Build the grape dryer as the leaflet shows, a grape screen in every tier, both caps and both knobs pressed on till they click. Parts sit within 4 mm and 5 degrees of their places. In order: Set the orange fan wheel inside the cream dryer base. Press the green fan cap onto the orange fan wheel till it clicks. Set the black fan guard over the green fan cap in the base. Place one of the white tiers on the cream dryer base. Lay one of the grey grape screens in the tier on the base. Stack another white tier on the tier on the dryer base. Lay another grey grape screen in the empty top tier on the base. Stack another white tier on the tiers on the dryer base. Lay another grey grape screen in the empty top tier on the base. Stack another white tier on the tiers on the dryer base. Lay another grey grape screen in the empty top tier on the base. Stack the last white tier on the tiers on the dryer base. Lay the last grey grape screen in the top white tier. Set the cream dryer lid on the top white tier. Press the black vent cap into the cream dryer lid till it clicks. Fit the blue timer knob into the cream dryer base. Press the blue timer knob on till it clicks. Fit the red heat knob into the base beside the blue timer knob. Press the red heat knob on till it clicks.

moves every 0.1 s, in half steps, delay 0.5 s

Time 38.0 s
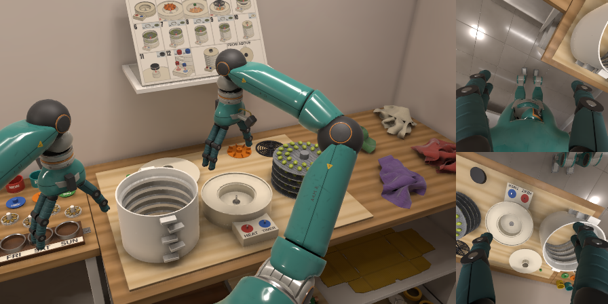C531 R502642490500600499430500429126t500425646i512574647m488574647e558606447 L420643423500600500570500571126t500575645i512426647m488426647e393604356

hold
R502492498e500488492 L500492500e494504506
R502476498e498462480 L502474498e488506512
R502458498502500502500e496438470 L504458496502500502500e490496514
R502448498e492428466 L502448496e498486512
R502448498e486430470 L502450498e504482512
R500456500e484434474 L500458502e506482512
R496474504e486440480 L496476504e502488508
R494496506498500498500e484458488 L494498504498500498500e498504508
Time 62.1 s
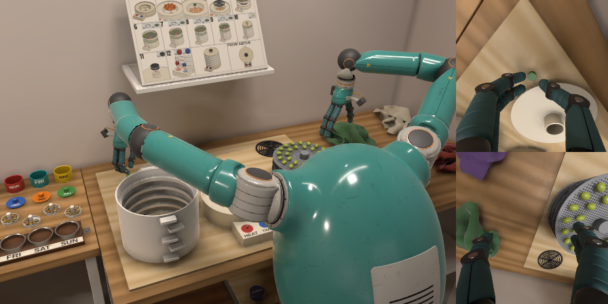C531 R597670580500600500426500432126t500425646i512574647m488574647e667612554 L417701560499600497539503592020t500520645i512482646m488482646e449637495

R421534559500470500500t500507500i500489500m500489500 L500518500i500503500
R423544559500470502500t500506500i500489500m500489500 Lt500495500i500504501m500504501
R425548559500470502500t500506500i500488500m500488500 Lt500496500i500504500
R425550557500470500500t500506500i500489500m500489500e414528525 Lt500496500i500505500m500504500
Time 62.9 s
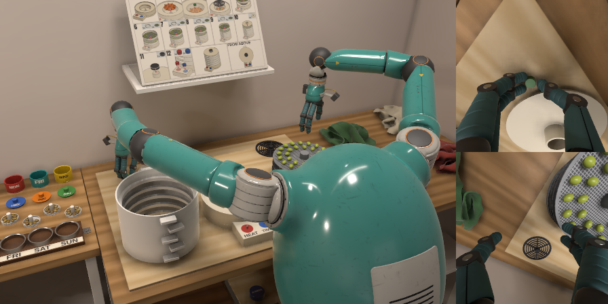C531 R573677596499600498451498413093t500442646i512552647m488552647e639617568 L417708560499600497538503592013t500515645i512485647m488484647e449641495

R440552521502478500500t500509500i500488500m500488500
R468544510502486500500t500509500i500488500m500488500 L500500496t500493497m500505498
R490526504t500512500i500488500m500488500 L504480490
R496508502t500512500i500494500m500494500 L512462482
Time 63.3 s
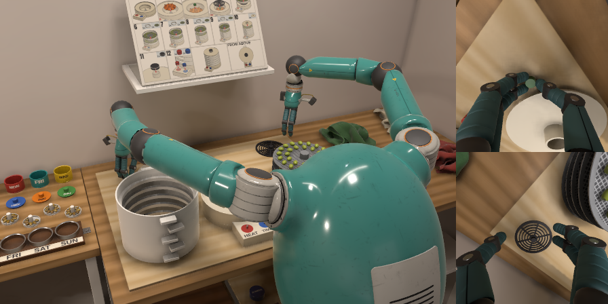C531 R556689607499600497472497404070t500451646i512538647m488538647e618626572 L417708560499600497538503592010t500514646i512487647m488487647e450641495

Rt500512500i500495500m500495500 L530466466
Rt500513500 L547484445
Rt500502499i500496499m500496499 L561494437500500500500
Rt500505498i500494498m500494498 L571498437
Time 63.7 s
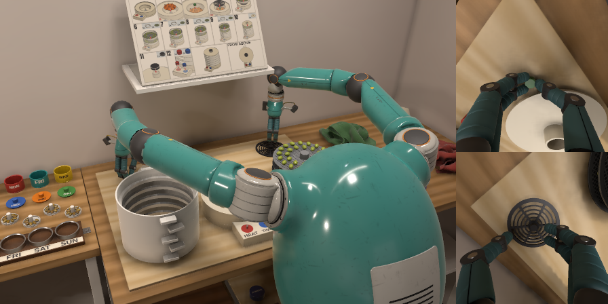C531 R545699611500600497487497401045t500462646i512524647m488524647e607633571 L417708560499600497538503592008t500513645i512488646m488487646e449640494

Rt500502500i500499500m500499500 L581496443
Rt500506499i500498499m500498499 L589492449e489476452
Rt500507498i500497499m500497499 L594484459e496474466
Rt500499500i500501500m500501500 L594478469e500480482
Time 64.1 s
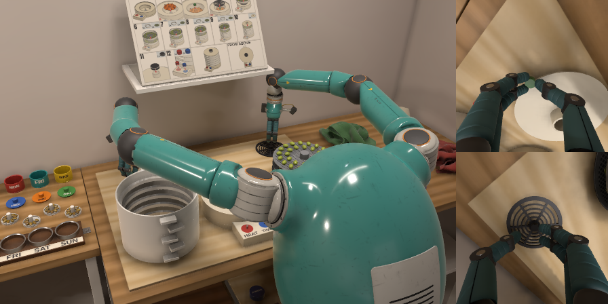C531 R545700612500600497487497401026t500476646i512518647m488518647e607633571 L423702553499600497538503592008t500513645i512488646m488487646e443634483

Rt500501500i500500501m500500501 L596472475e502482492
Rt500499501i500504501m500504501 L596472481e504484504
Rt500500501 L596472483e506488514
L596470485e508484520
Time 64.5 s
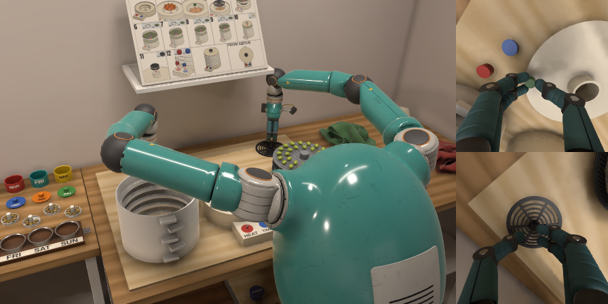C531 R545700611500600497487497401017t500481645i512515646m488515646e607633572 L443701539498600498538503592008t500513645i512488646m488487646e438627467

R500498500 L596472483
L594476481
L596480477
L596488473
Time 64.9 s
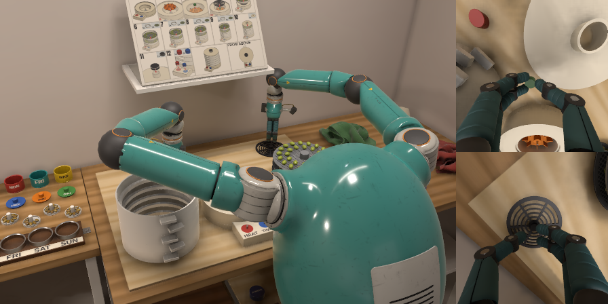C531 R545700611500600497487497401016t500482645i512516646m488516646e607633572 L464695534498600498538503592008t500513645i512488646m488487646e439624467

L594496469
L592506465e523490546
L568522471e520496540
L536536484
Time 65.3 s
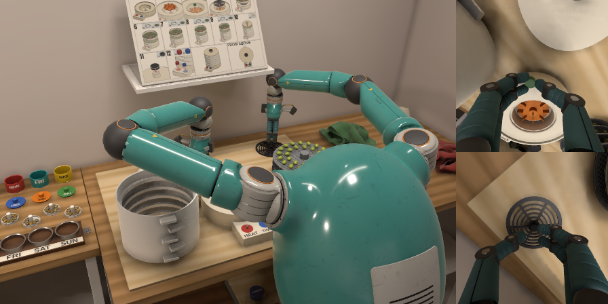C531 R545700611500600497487497401019t500482645i512517646m488517646e607633572 L483689530498600498538503592008t500513645i512488646m488487646e441621472

L512532494
L504514498
L500502500
hold
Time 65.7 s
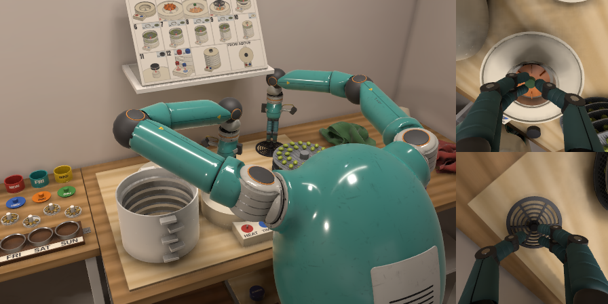C531 R545700611500600497487497401019t500482645i512517646m488517646e607633572 L504688523498600498538503592008t500513645i512488646m488487646e445619481

hold
hold
L500500500
hold
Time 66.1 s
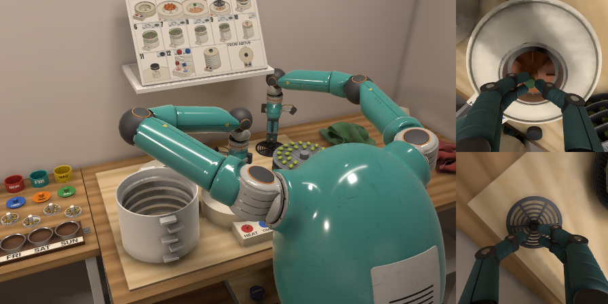C531 R545700611500600497487497401019t500482645i512517646m488517646e607633571 L509694521499600497538503592008t500513645i512488646m488487646e447621485

hold
R500510498 L502506502502502502500
R500522498 L502510502504502504500
R500528498498500502500 L502512502504500504500
R500526498 L502512502504500504500
R500522500 L502516502
R500518500 L500520500
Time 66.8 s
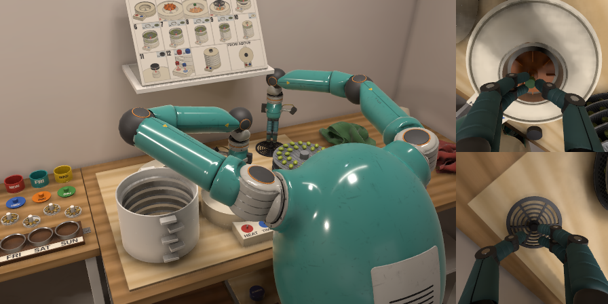C531 R545700611500600497487497401019t500482645i512517646m488517646e607633571 L509694521499600497538503592008t500513645i512488646m488487646e447621485

L500514500
hold
hold
R500502500t500505500i500496500m500496500 L500504500t500497499i500503499m500502499
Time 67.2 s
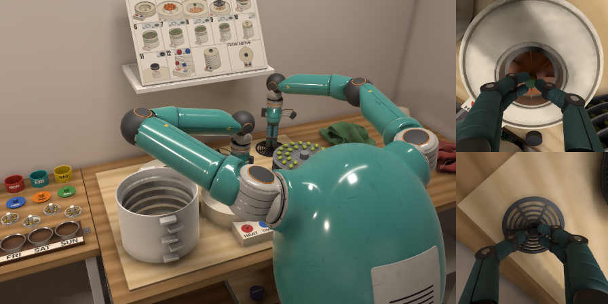C531 R545705611499600497487496401019t500482645i512517646m488517646e607636572 L509697522496600501539501592008t500513645i512488646m488487646e447622487

L500506500t500499500i500501500m500500501
R500502500t500505500i500496500m500496500 Lt500502500i500499500m500498500
Rt500505500i500495500m500495500 Lt500503500i500497500m500497500
Rt500504500m500501500
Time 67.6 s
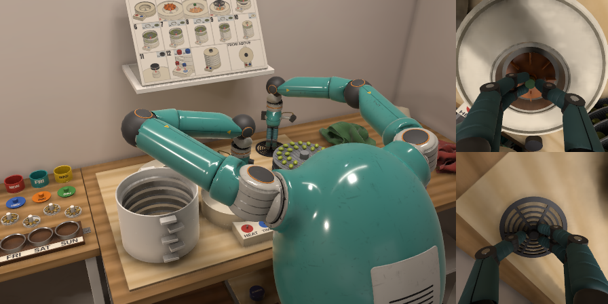C531 R545707611499600497487496401019t500482645i512517646m488517646e607637572 L509699522496600501539501592008t500513645i512488646m488488646e447623488

Rt500502500i500500501m500501500 L502500500
Rt500502499i500498499m500497499 L500486496i500497501
Rt500505498i500495498m500493498 L496472492i500498501
R500502500 L490478482t500501500m500499500
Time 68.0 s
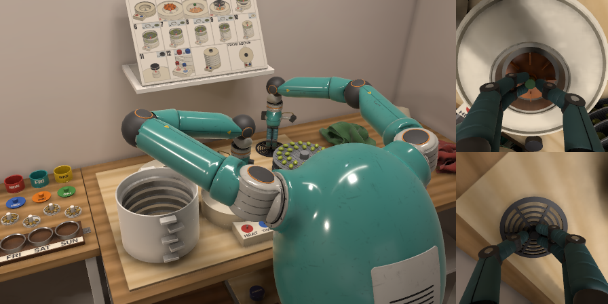C531 R545707611499600497487497401010t500487645i512514646m488514647e607637572 L509699522495600501539501592010t500515645i512487646m488486646e447623488

Rt500506498i500495498m500494498 L488492474i500499500
L492510480
L496520494t500501500
L498526498
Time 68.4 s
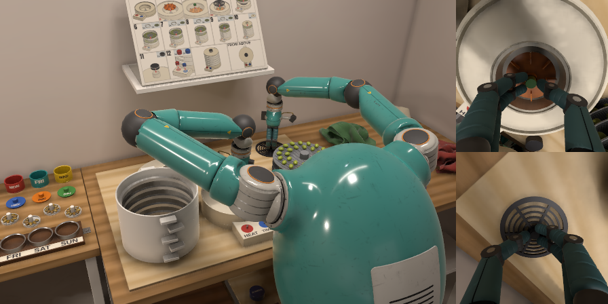C531 R545707611499600497487497401008t500488645i512513647m488515647e607637572 L509698521496600501539501592014t500516645i512485646m488484646e447623487

L498534496
L496532494t500504503
L496530492t500506505
L498500500500500500500t500509506i500498500m500498500
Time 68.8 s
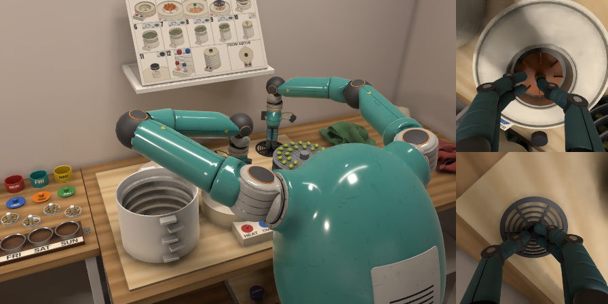C531 R545707611499600497487497401006t500489645i512512646m488513646e607637572 L507696517496600501539500592016t500517645i512484646m488484646e445622482

Lt500511506
Lt500510504
Lt500509503
Lt500509503
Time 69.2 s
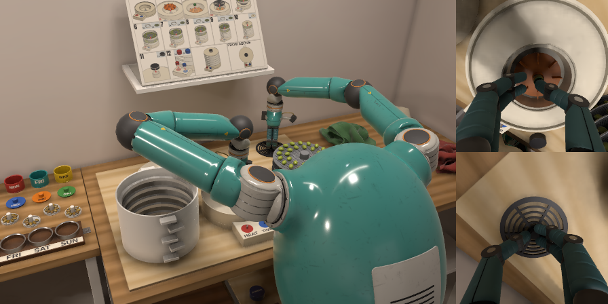C531 R545707611499600497487497401006t500489645i512512646m488513646e607637572 L507697518497600504539498592012t500513641i512484646m488484646e445623482

L498504500496500502500t500504501i500501500m500501500
L498498498492500504500
L498496498490500504500t500503501
hold
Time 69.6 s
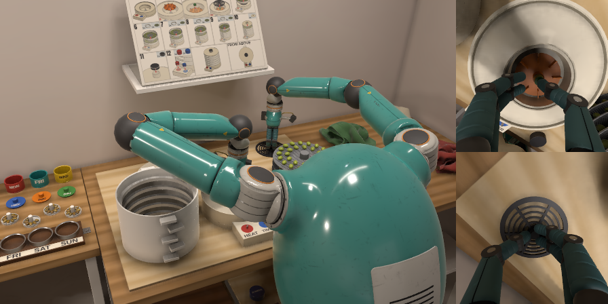C531 R545707611499600497487497401006t500489645i512512646m488513646e607637572 L507696518497600504539497592018t500517645i512482646m488482646e444622482

Lt500498499
hold
hold
R502476500 L494474502502500500500t500497499m500501500
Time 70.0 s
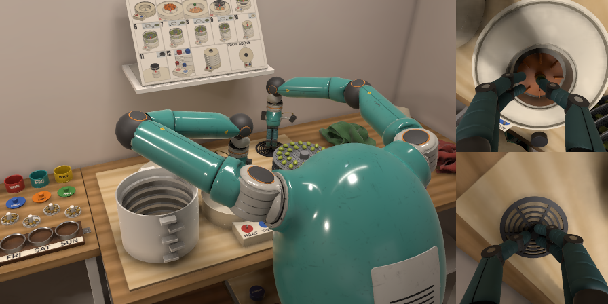C531 R545707611499600497487497401006t500489645i512512646m488513646e607637572 L507695517495600500539502592021t500521646i512483646m488482646e445622483

R506446498 L484446504504500498500t500495498i500503499m500503499
R520422490 L458434510508502496500t500499500i500501500m500501500
R534416478 L432434517510502494500t500497499i500503499m500503499
R544416465 L416436517510502492500t500496499i500503499m500504499
R545422453 L408442513510502492500t500501500i500499500m500500501e483488402
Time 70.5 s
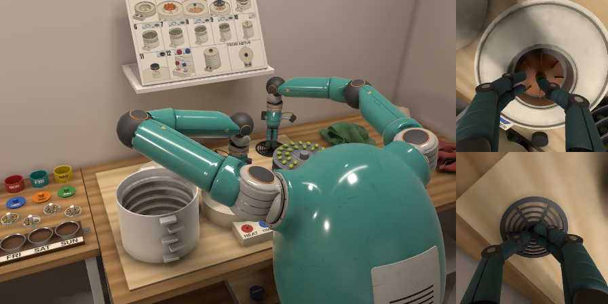C531 R545707611499600497487497401006t500489645i512512646m488513646e607637572 L507695517495600499539503592019t500519645i512483646m488483646e446622483

R537432440 L406448507510500494500t500499500i500501500m500501500
R523438426 L404450499512500494500t500502501i500499501m500499501
R503452416 L404456489512502494500t500497500i500502500m500502499
R481458412 L402456481510502494500t500502501i500499501m500499500
